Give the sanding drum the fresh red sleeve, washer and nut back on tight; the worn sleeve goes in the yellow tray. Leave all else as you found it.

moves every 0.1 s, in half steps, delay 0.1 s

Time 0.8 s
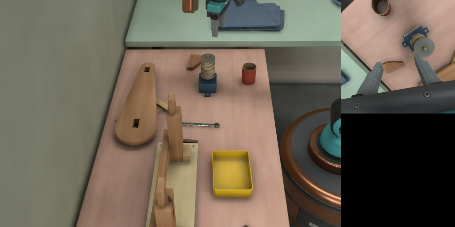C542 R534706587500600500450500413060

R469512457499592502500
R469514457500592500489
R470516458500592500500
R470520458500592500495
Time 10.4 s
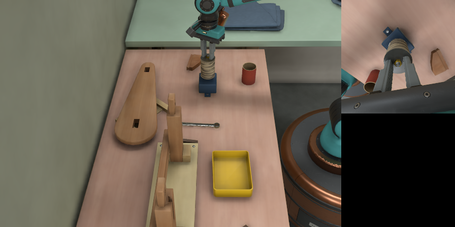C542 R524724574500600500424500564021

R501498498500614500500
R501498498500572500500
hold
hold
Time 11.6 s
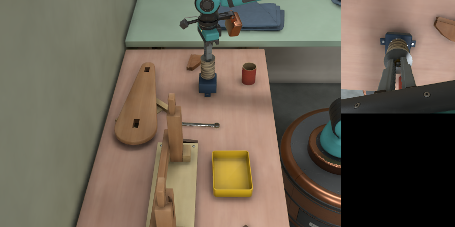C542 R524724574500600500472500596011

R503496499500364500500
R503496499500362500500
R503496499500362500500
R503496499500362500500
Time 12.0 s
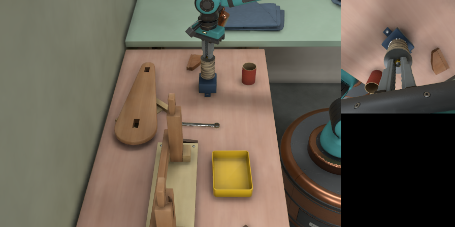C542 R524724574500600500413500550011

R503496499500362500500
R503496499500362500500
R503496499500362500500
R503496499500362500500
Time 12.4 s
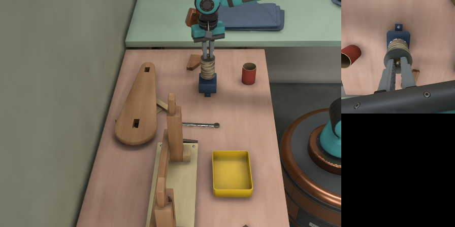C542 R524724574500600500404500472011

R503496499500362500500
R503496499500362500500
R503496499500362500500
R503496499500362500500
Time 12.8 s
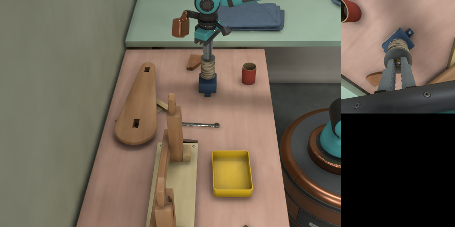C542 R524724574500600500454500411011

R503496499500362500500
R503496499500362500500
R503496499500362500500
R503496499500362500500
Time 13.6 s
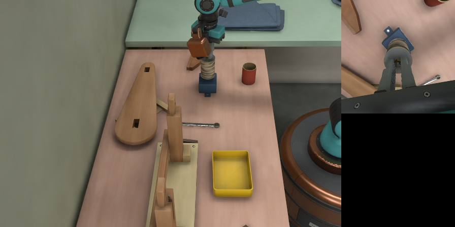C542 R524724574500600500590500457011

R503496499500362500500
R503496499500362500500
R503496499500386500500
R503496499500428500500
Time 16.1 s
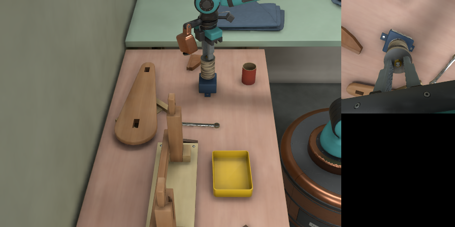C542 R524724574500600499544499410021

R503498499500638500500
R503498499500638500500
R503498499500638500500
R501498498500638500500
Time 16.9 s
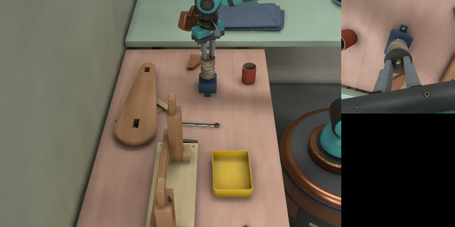C542 R524724574500600499408499460021

R503498499501638498500
R501498498500638500500
R501498498500638500500
R501498498500638500500
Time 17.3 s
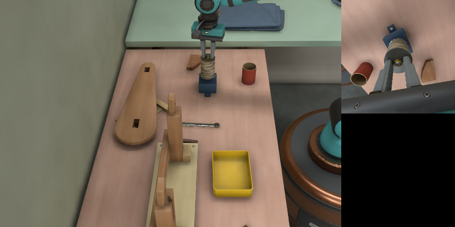C542 R524724574500600500408500539021

R503498499500638500500
R503498499500632500500
R503498499500594500500
hold
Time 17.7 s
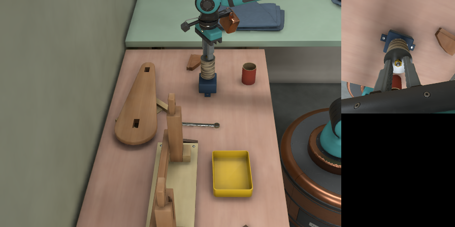C542 R524724574500600500455500589021

R500496500500518500500
R500496500500504500479
hold
R503498499
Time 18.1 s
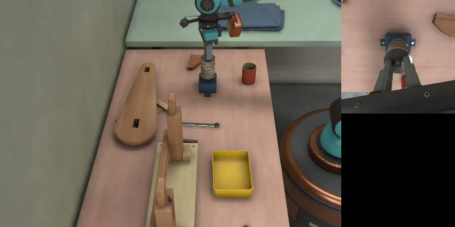C542 R524724574500600500485500599019

hold
R503498499500492500500
R503498499500456500500
R503498499500412500500
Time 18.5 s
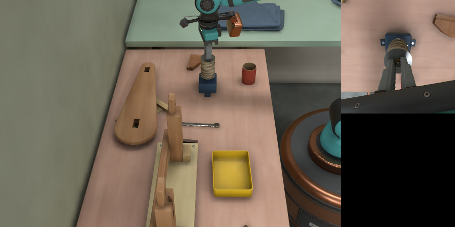C542 R524724574500600500482500598011

R503498499500380500500
R503498499500368500500
R503498499500364500500
R503498499500362500500
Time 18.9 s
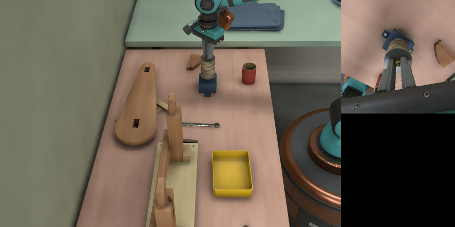C542 R524724574500600500425500566011

R503498499500362500500
R503498499500362500500
R503498499500362500500
R503498499500362500500
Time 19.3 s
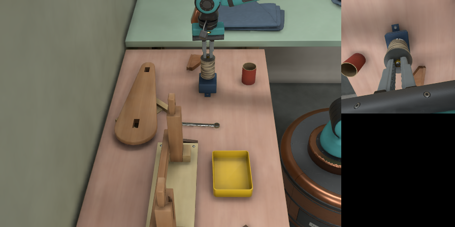C542 R524724574500600500400500492011

R503498499502362501500
R503498499500362500500
R503498499500362500500
R503498499500362500500
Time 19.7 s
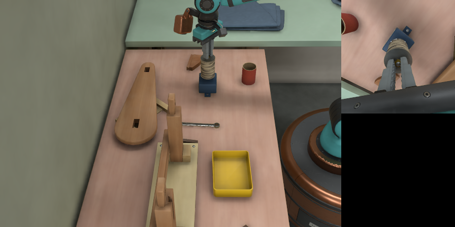C542 R524724574500600500437500423011

R503498499500362500500
R503498499500362500500
R503498499500362500500
R503498499500362500500
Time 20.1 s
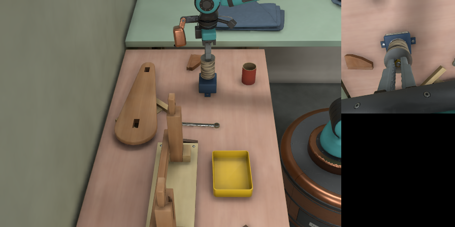C542 R524724574500600500512500401011

R503498499500362500500
R503498499500362500500
R503498499500362500500
R503498499500362500500
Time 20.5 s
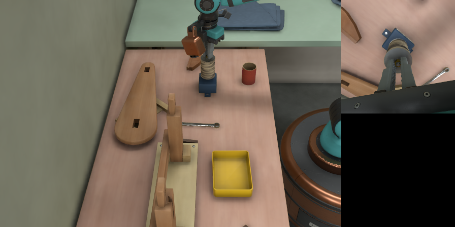C542 R524723574500600500580500440011

R503498499500362500500
R503498499500362500500
R503498499500362500500
R503498499500368500500
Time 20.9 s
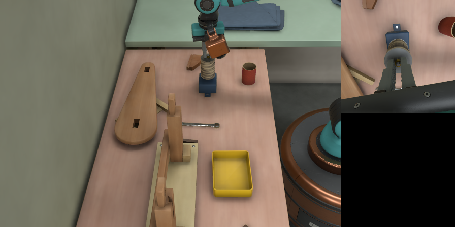C542 R524723574500600500599500516011

R503498499500406500500
hold
R503498499500482500500
hold
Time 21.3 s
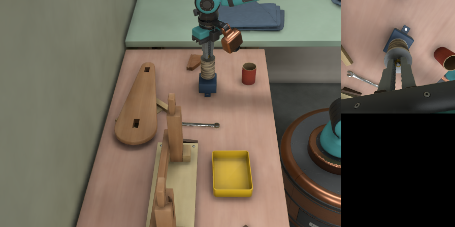C542 R524723574500600500579500561011

hold
hold
R503498499500502500510
hold
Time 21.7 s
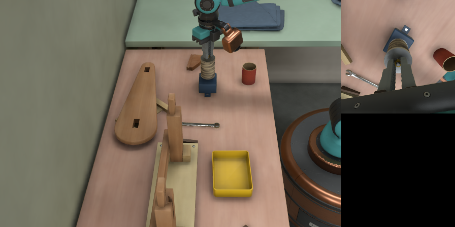C542 R524723574500600500577500563013

hold
hold
R501498498500524500500
R503498499500566500500
R503498499500606500500
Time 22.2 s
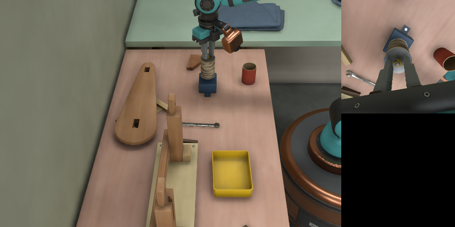C542 R524723574500600500580500560021

R503498499500628500500
R500498500499636502500
R500498500499638502500
R503498499499638502500
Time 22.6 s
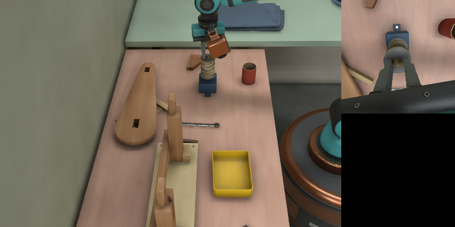C542 R524724574500600500600500499021

R503496499500638500500
R503496499500638500500
R501498498500638500500
R501498498500638500500
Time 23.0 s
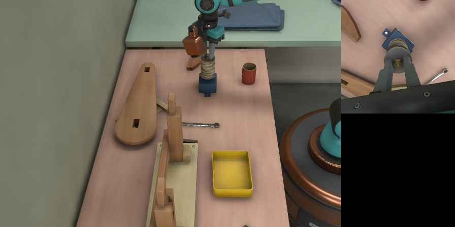C542 R524723574500600500568500427021

R503498499500638500500
R503498499500638500500
R503498499502638501500
R503498499502638501500
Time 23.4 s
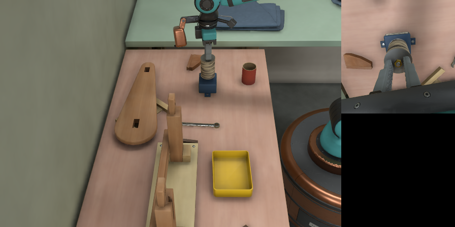C542 R524724574500600499495499400021

R501496498500638500500
R501496498500638500500
R500498500500638500500
R502498501500638500500
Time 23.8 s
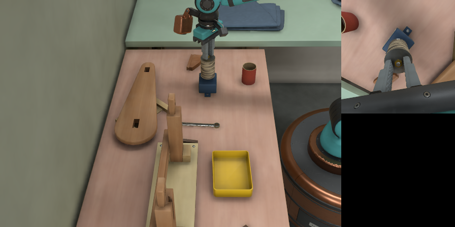C542 R524723574500600499424500435021

R503498499500638500500
R503498499500638500500
R503498499501638498500
R501498498501638498500
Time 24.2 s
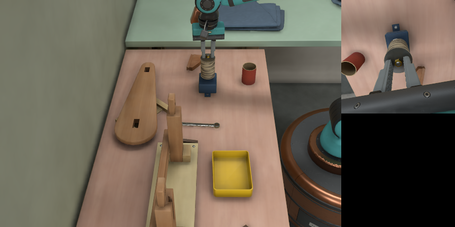C542 R524723574499600499400500509021

R501498498500638500500
R501498498500638500500
R503498499500638500500
R503498499498614499500
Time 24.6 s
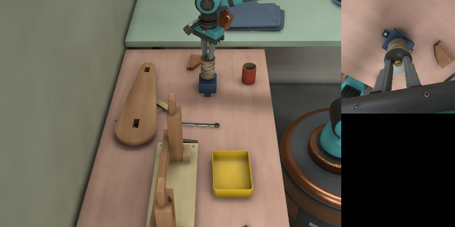C542 R524724574500600500438500578021

R503498499498572499500
hold
hold
R500496500500502500479
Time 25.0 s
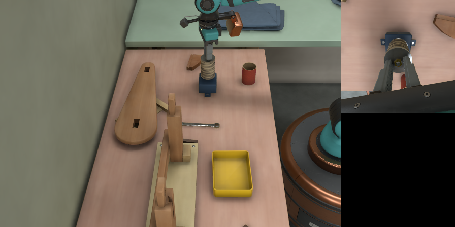C542 R524724574500600500484500599021

hold
hold
hold
R503498499502474501500
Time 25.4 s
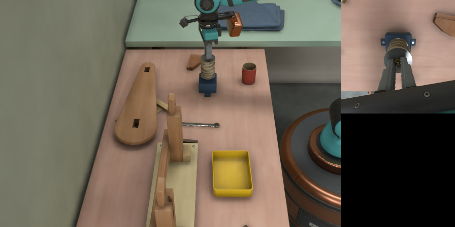C542 R524723574500600500485501599012

R503498499502432501500
R503496499502392501500
R503496499500370500500
R501496498500362500500
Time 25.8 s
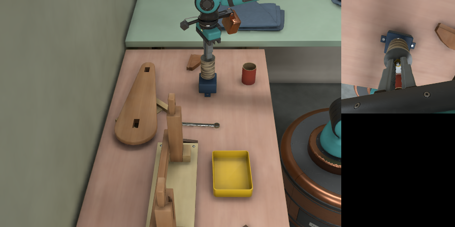C542 R524723574500600500456500590012

R501496498500360500500
R503496499502360501500
R503496499501360503500
R503496499499360502500
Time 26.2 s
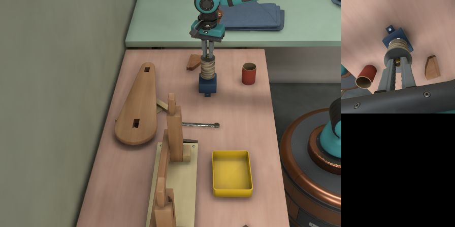C542 R524723574500600500405501530012

R503496499499362502500
R503496499500362500500
R503496499500360500500
R503496499500360500500
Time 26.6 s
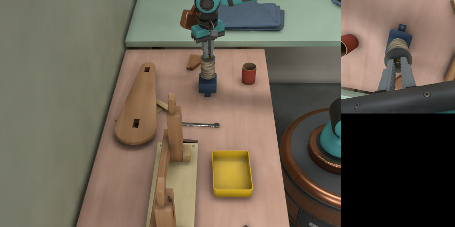C542 R524723574500600500413500451012

R503496499499360502500
R503496499499360502500
R503496499500360500500
R503496499500360500500
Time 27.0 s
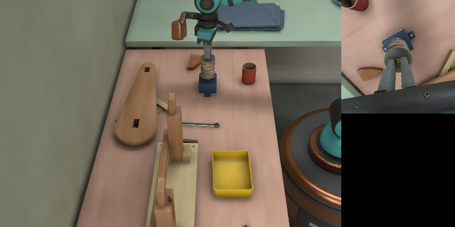C542 R524723574500600500476500403012

R503496499500360500500
R503498499500360500500
R503498499500360500500
R503498499500360500500
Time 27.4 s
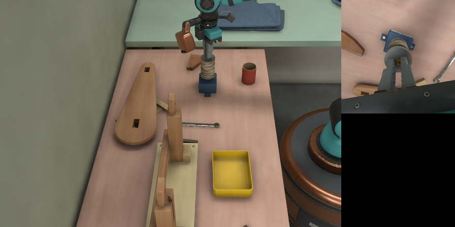C542 R524723574500600500554500416012

R503496499500360500500
R503496499500360500500
R503496499501362498500
R503496499501386498500
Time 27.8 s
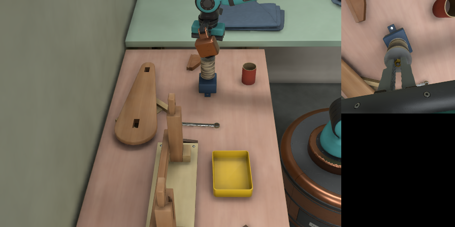C542 R524723574499600500598501482012

R502498501501428498500
hold
R502498501500490500500
hold
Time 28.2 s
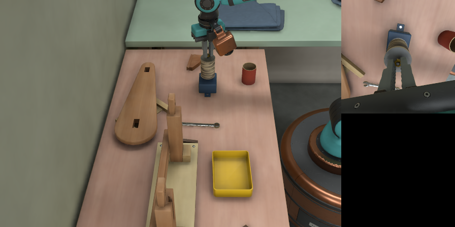C542 R524723574500600500595500532011

hold
R503484499
R503470499
R509444497
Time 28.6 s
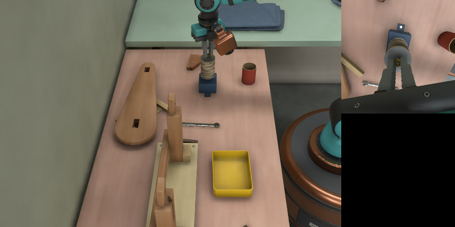C542 R524722574500600500594500533011

R521430490
R554434474
R588452458
R613476446
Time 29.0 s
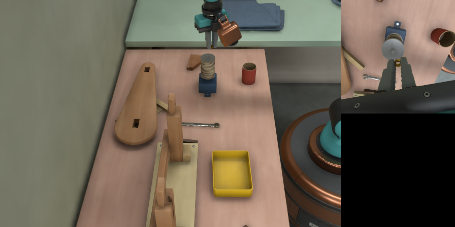C542 R529712572500600500594500533011

R623496443
R616530446
R603564451
R581596463
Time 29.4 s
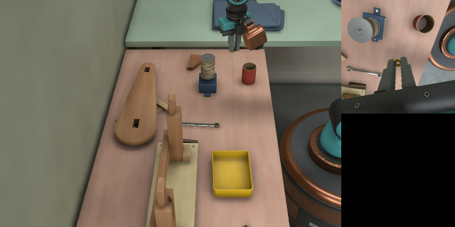C542 R549713563499600500594500533011

R560614473
R541626482
R528632487
R520634492
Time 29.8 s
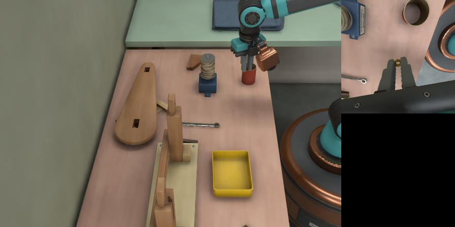C542 R558732558500600500594500533011

R512630496
R507612497
R503588499
R503558499
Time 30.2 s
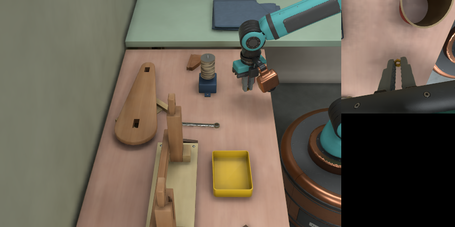C542 R560753558500600500594500533011

R503536499
hold
hold
hold
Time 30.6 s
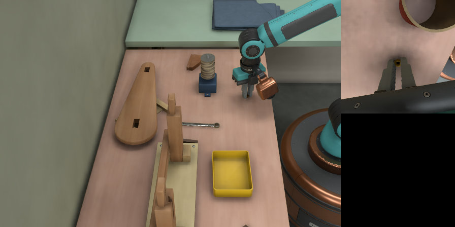C542 R560760558500600500594500533011

R502498501500500500513
R502492501
R502474501
R500450500500500500506
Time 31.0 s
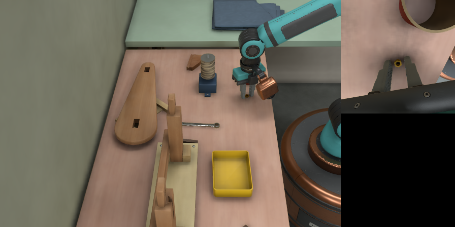C542 R560759558500600500594500533024

R500418500
R499392502500500500511
R495374504
R488368507500500500511
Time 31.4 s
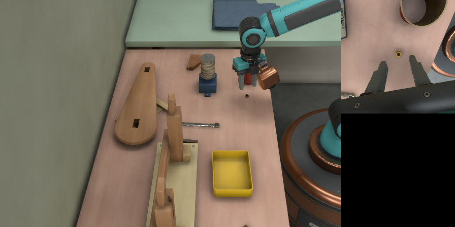C542 R560746558500600500594500533041

R475368512
R462372518500500500511
R440386527
R421406538500500500506
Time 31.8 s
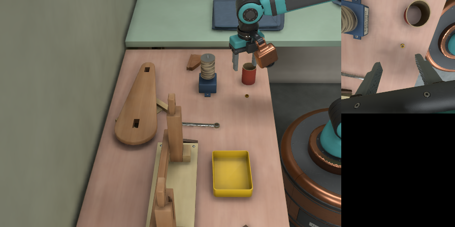C542 R555724560500600500594500533063

R402438549
R388468555
R380494559
R383512556
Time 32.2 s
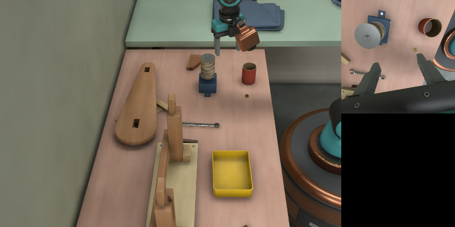C542 R539714568500600499594500533069

R413536543
R450556524
R482558509
R496546502
